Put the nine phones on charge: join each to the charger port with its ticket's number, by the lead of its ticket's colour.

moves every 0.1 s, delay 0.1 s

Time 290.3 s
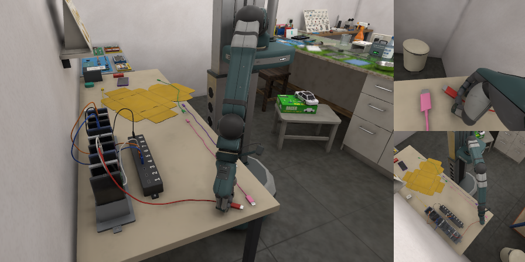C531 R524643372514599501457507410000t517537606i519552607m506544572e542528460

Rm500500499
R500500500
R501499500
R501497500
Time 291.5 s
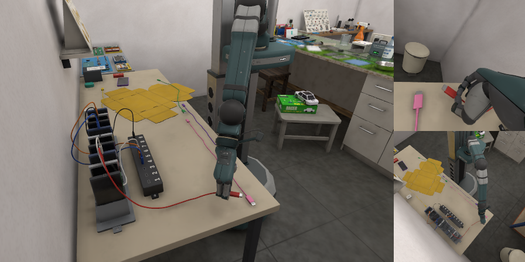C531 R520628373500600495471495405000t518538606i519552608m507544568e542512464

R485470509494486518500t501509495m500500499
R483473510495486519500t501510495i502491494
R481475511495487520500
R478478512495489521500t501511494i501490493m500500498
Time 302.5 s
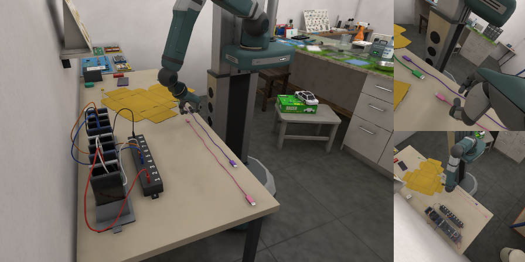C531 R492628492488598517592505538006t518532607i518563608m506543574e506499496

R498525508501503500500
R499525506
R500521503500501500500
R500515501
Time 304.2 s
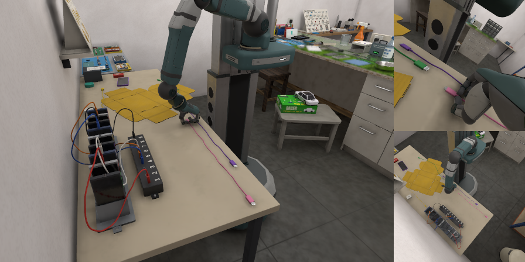C531 R491643495489598518594504535000t518537607i519556608m506543574e501510494

hold
Rt501504498i501496498m500500499
Rt502517491i503488491m500500497
Rt503526484i504481484
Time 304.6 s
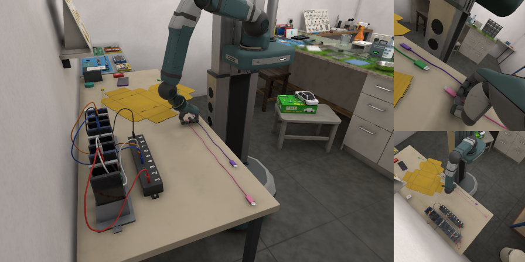C531 R491643495489598518594504535000t518536606i520552607m506543574e501510494

Rt503521487i504483487m500500497
Rt502517490i503485489m500500497
R501500500t502516491i503485490m500500497
R501499500t503519488i504482487m500500497
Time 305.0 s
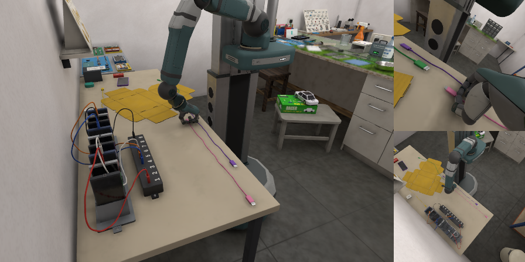C531 R491643495489598518594504535000t518538605i519552608m506543570e501510494

Rm500500497
R500500500t502515491i503485490m500500497
Rt502514492i503486491m500500497
Rm500500497
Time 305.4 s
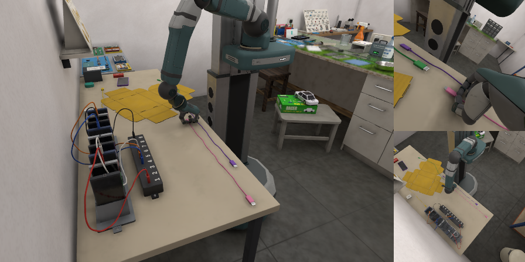C531 R491642495489598518594504535000t518538606i519552608m506543566e501510494

hold
R500499500
Rm500501499
R500497500
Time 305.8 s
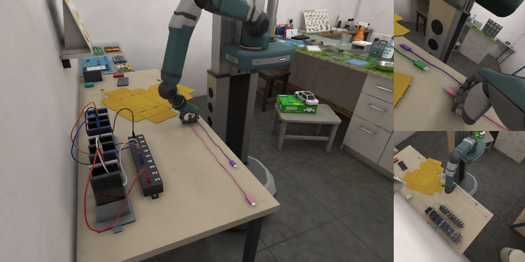C531 R491642495489598518594504535000t518538606i519552608m506544564e501510494

R500494500
R500490500
R500486499500500501500
R500483496498502506500
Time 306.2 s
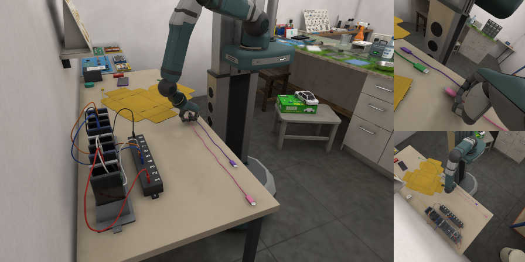C531 R491638495489598518594505535000t518538606i519552608m506544563e502506495

R500480492496504512500
R501475488494507517500
R501472485492508520500
R500471483490509521500
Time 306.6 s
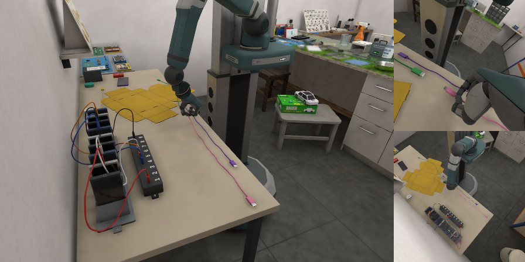C531 R490629491470595512593526527000t518538606i519552608m506544563e508495497

R499471481488510520500
R498473478487509519500
R498475475485509518500
R497476470483509517500
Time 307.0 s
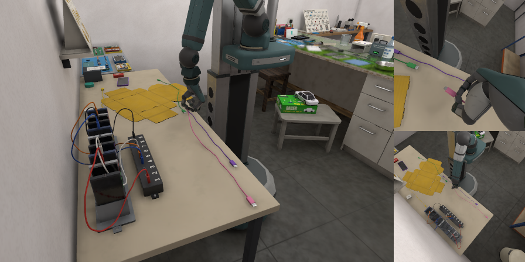C531 R489617481445583502583555507000t518538606i519552608m506544563e521480501

R496478466482509516500
R496481461481509514500t502516490i503485489m500501499
R496482457479508513500t503519488i504483487
R496484454478507512500t504522486i505480484
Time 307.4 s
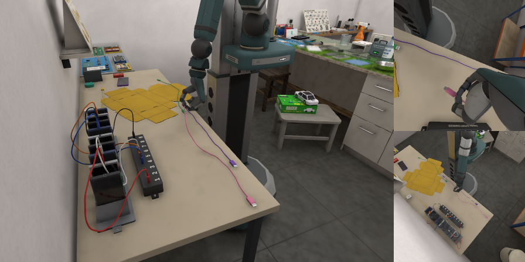C531 R487607465427567490567571479000t518538606i519552608m506545563e530472503

R495484453477507510500t504524483i505478481
R495485454477507508500t504526480i506476478
R495485454476506507500t505528477i507474475
R495485454476506506500
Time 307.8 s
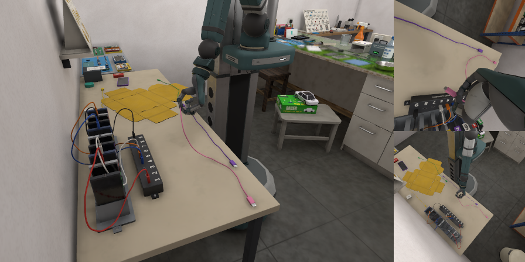C531 R484599443415549478552565444000t517539606i519552609m506545562e535473499

R495486455475505505500
R495486454475505504500
R495486455475504503500
R495486455474503502500
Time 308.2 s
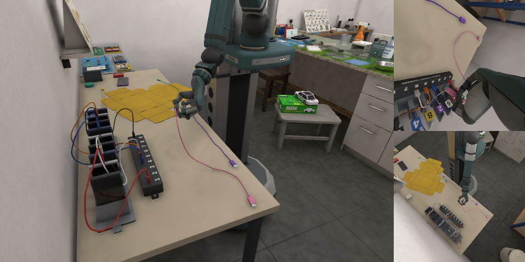C531 R481592424411534470543542420000t517539606i519553609m506545562e534478492

R495487456474503501500
R495488459476502500500
R496488462478501500500
R497491470482500500500
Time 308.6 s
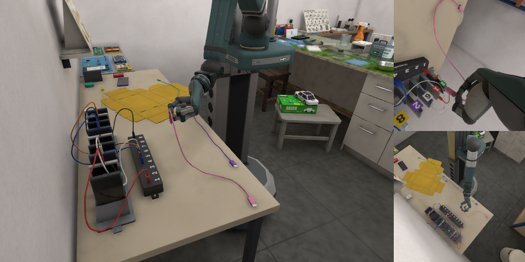C531 R478585406410523463540511409000t517539606i519553609m506545562e532486484

R498494478486500500500
R500497488t505527478i507474476
Rt505524482i506477480m500500499
R501500499499500501500t504521485i505479483m500501498
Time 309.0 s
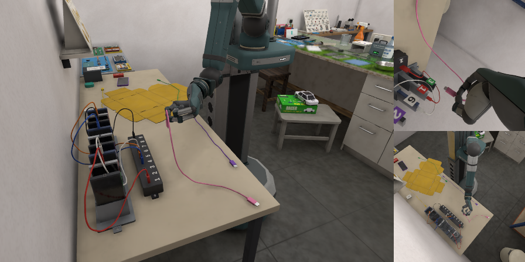C531 R478583400410518460540499408000t517539606i519553609m506545562e531490481

Rt503517489i504482487
Rt503515491i504485489
Rm500499501
hold
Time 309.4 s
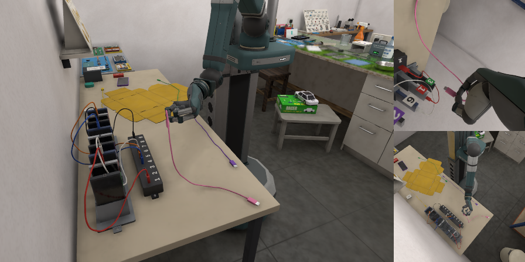C531 R478583400410517460540499408000t517539607i519553609m506546560e531491481

hold
hold
hold
hold
B499500500
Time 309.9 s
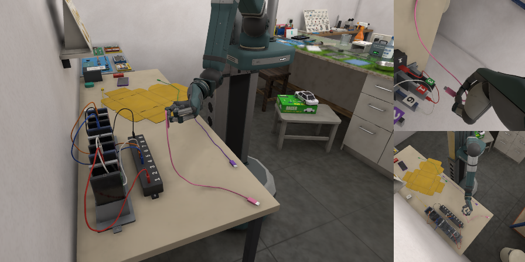C531 R478583400410517460540499408000t517539607i519553609m506545561e531491481

B493500500
B483500500
R499499502500500500500 B472500500
B461500500
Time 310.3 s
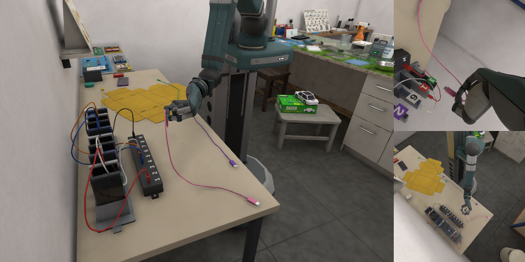C531 R476583404410517460540499408000t517539607i519553609m506545561e530491484

B451500500
B444500500
B439500500
B435500499
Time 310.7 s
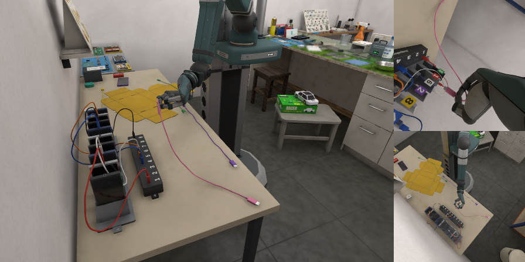C531 R468583424410517460540499408000t517539607i519553609m506545561e522491502

B434500499
B434500500
B437500500
B442500500
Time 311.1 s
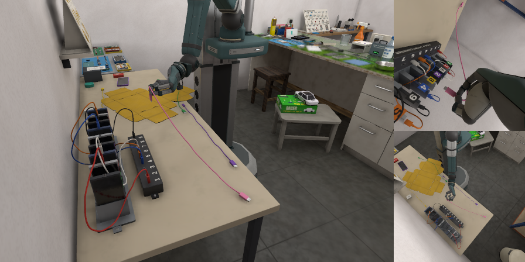C531 R455583454410517460540499408000t517539607i519553609m506545561e509491534

B449500500
B457500500
B467500500
B478500500
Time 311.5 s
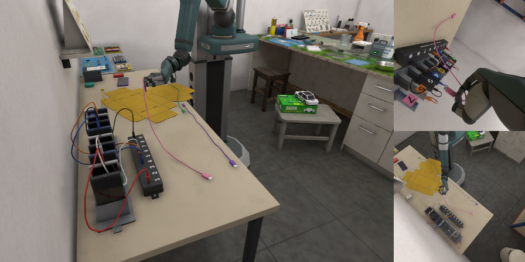C531 R448583471410517460540499408000t517539607i519553609m506545561e501491552

B489500500
hold
hold
hold
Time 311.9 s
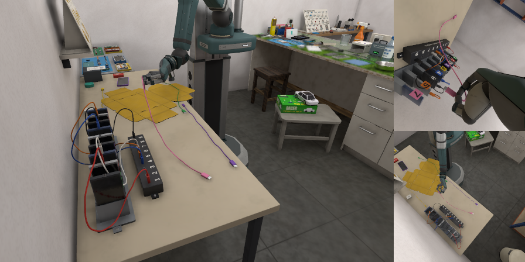C531 R447583474410517460540499408000t517539607i519553609m506545561e500491555

hold
hold
hold
hold
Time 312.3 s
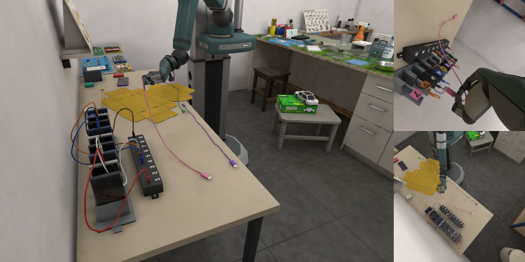C531 R447583474410517460540499408000t517539607i519553609m506545561e500491555

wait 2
R487500496501502500500
R473500491502503499500
R462500487503504499500
R456500485504505499500t503518488i504482486m500500501
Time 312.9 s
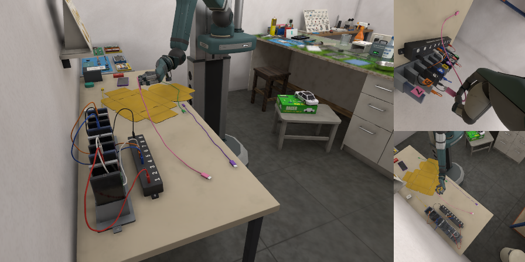C531 R439583471409519464537500407000t517539607i519553609m506545561e497493555

R454501482504504498500t504521486i505480484
R454503479503504498500t504523483i505478481
R458506476502503499500t505526480i506476478
R463509474501502500500t505528477i507474475
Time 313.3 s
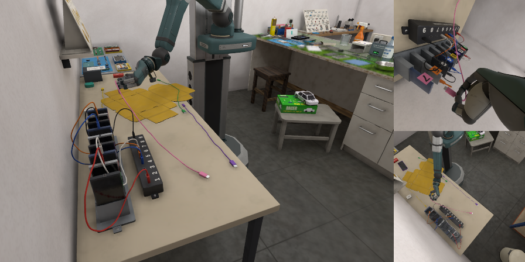C531 R422584464407522470532504405000t517539607i519553609m506545562e492499554

R470512476t506529476i507473474
R477513481500501500500
R484511486
R490508491
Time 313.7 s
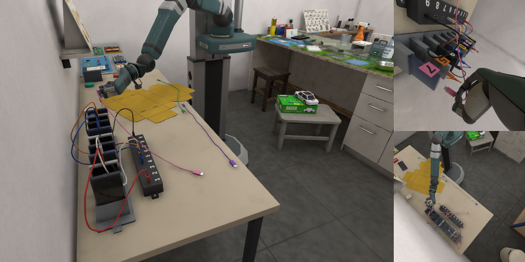C531 R407589454406522473529505404000t517540607i519553609m506545562e486516549

R496504495500500501500t505527477i507473475
Rt505524481i506476479m500501499
R501500500t504521485i505479483m500501498
Rt503517488i504482486
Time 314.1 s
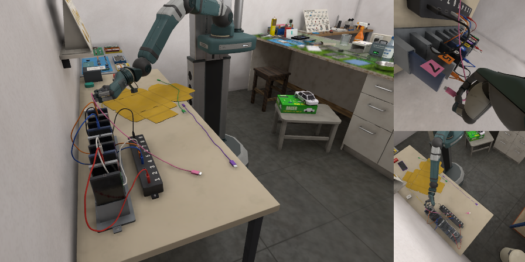C531 R405591452406521473529505404000t517540607i519553609m506545562e485519549

Rt503515490i504484488
Rm500499501
R500501500
R499503499
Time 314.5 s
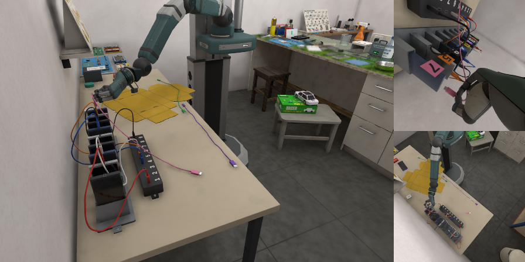C531 R405591452406521473529505404000t517539607i519553609m506546561e485519549

R499505499
R500505500
R500504500
R500503500
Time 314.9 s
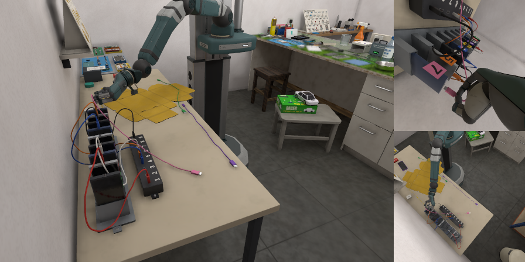C531 R405593452406522473529505404000t517539607i519553609m506545562e485520549

R500503500
R500505500
hold
Rt503518488i504482486m500500501
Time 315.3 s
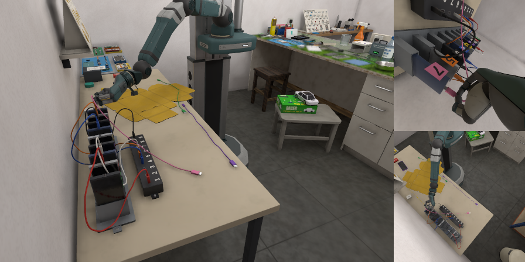C531 R404594451406521473529505404000t517539607i519553609m506545562e485522548

Rt504521485i505480483
R501503501t505523482i506477480
Rt505526480i506475478
Rt506528477i507474475
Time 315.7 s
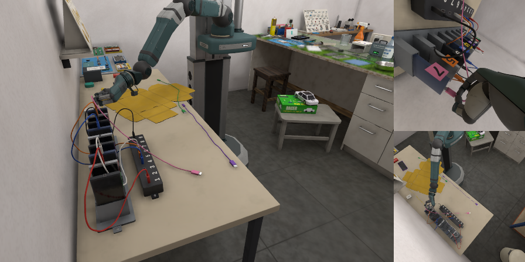C531 R405594452406521473529505404000t517539607i519553609m506545562e485522548

R500503500t506529475i507473473
R500505500
R500507501
R501509502
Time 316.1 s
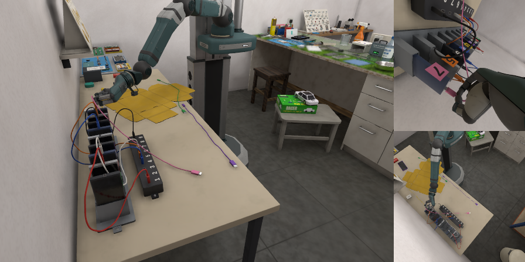C531 R405594452406521473529505404000t517540607i519553609m506545562e485522548

R501511502
R501513501
R500513501
R500515502
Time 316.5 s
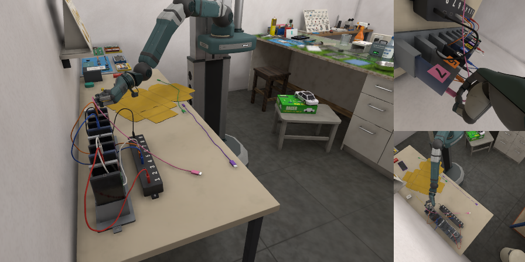C531 R405595452406521473529505404000t516540607i519553609m506545562e485523548

hold
R500513501
hold
hold
R500507500501500499500
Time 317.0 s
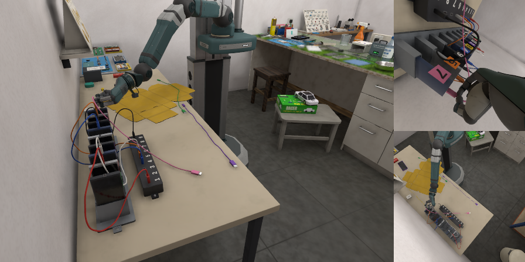C531 R405595452406521473529504404000t515540607i519553609m506545562e485524548

R500501500500500500500t508528476i507472473
R500500500t506521484i505479482m500499503
Rt504505496i501495493m500498507
Rt503494499i499507498m500500508
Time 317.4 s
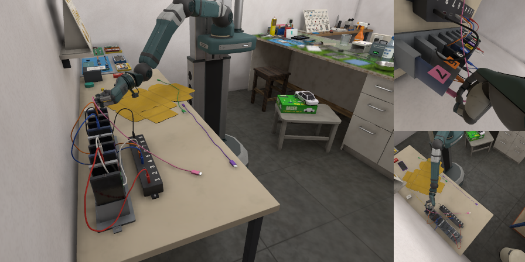C531 R405595452406521473529504404000t515540607i519553609m506544565e485523548

Rt503491500i499510498m500500505
Rt503490502i499510500
Rt501493501i499505501m500500502
Ri500501500m500500502
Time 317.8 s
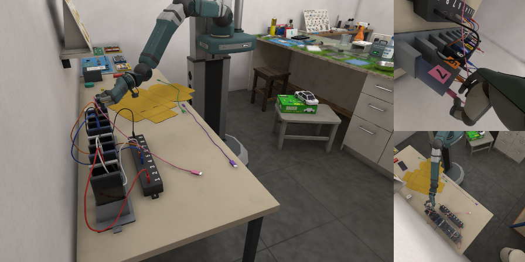C531 R405595452406521473529504404007t518531607i518563607m506544570e485523548

Rt499500499i500499500m500500502
R502500501t499502500m500500502
R506499503i500499500m500500502
R515494510500499499500
